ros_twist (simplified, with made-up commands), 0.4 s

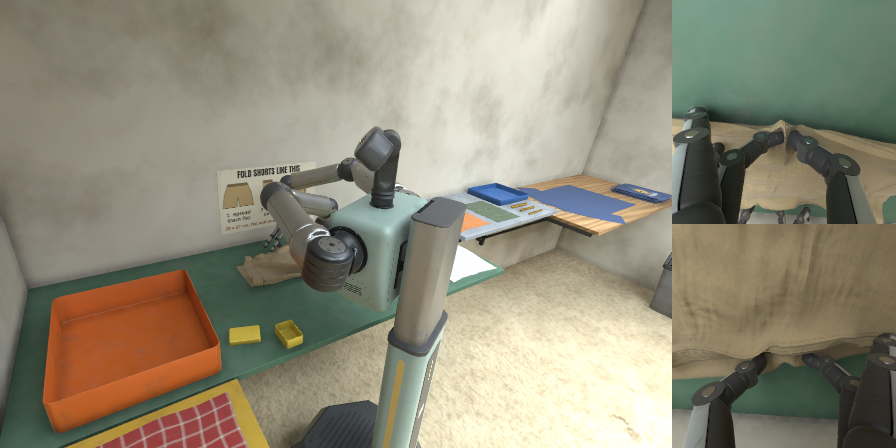R 647 -309 19, 1 2 -100, 22 98 2, 40, tips 0 -29 144, 23 99 132, 0 29 146, -23 102 129. L 420 -210 19, 24 -6 -97, 28 96 1, 0, tips 0 12 143, 23 -88 140, 0 -6 144, -23 -78 145. Base. Camera -324 871 830, 47 -78 -42, -84 -54 7

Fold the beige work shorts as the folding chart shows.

right_twist: {linear: {x: 0.000, y: -0.001, z: -0.001}, angular: {x: 0.00, y: 0.00, z: 0.00}}
right_gripper: {position: 0.015}
right_thumb: {thumb_x: 0.000, thumb_y: 0.049, thumb_z: -0.011}
right_index: {index_x: 0.000, index_y: -0.014, index_z: 0.011}
right_middle: {middle_x: 0.000, middle_y: -0.059, middle_z: -0.016}
right_ring: {ring_x: 0.000, ring_y: -0.011, ring_z: 0.010}
left_twist: {linear: {x: 0.000, y: 0.000, z: 0.000}, angular: {x: 0.00, y: 0.00, z: 0.00}}
left_gripper: {position: 0.000}
left_thumb: {thumb_x: 0.000, thumb_y: 0.000, thumb_z: 0.000}
left_index: {index_x: 0.000, index_y: 0.000, index_z: 0.000}
left_middle: {middle_x: 0.000, middle_y: 0.000, middle_z: 0.000}
left_ring: {ring_x: 0.000, ring_y: 0.000, ring_z: 0.000}
cmd_vel: {linear: {x: 0.000, y: 0.000}, angular: {z: 0.000}}
